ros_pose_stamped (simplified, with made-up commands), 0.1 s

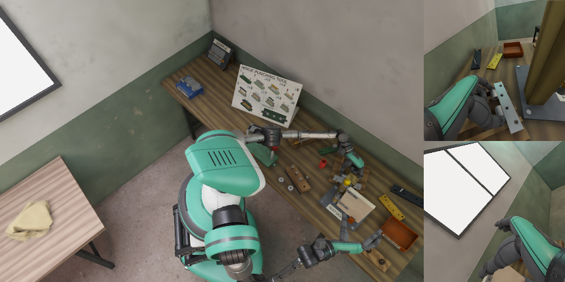R 526 -204 343, 67 74 -5, 74 -67 7, 96, tips 15 -12 123, 21 106 124, 4 106 125, -13 107 122, -28 104 102. L 686 98 38, -25 -38 -89, -83 55 0, 38, tips 14 -10 124, 16 -83 125, 6 -43 70, -10 -40 62, -21 -39 56. Base. Camera 93 -451 1402, -3 55 -84, 99 -12 -11
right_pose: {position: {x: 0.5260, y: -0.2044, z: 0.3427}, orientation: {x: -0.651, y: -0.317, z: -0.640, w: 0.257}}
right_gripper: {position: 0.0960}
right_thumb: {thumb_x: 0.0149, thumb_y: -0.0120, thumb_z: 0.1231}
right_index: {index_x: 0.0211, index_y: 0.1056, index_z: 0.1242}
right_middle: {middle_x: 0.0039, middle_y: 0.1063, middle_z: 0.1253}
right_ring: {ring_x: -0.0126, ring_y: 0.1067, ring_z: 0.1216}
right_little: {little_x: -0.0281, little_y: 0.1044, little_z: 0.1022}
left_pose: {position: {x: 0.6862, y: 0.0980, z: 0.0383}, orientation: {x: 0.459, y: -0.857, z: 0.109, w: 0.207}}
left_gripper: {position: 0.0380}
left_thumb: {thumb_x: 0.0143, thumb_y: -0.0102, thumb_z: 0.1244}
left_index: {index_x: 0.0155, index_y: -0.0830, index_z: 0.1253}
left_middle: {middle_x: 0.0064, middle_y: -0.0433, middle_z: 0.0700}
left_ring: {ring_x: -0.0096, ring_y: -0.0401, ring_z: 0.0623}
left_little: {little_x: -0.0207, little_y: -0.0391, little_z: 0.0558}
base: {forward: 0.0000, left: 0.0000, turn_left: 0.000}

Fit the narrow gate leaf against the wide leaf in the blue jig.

right_pose: {position: {x: 0.5255, y: -0.2044, z: 0.3430}, orientation: {x: -0.651, y: -0.317, z: -0.640, w: 0.257}}
left_pose: {position: {x: 0.6780, y: 0.0847, z: 0.0607}, orientation: {x: 0.459, y: -0.857, z: 0.110, w: 0.208}}
left_gripper: {position: 0.0229}
left_thumb: {thumb_x: 0.0177, thumb_y: -0.0406, thumb_z: 0.1193}
left_index: {index_x: 0.0178, index_y: -0.0534, index_z: 0.1198}
left_middle: {middle_x: 0.0064, middle_y: -0.0433, middle_z: 0.0670}
left_ring: {ring_x: -0.0096, ring_y: -0.0401, ring_z: 0.0597}
left_little: {little_x: -0.0204, little_y: -0.0391, little_z: 0.0546}
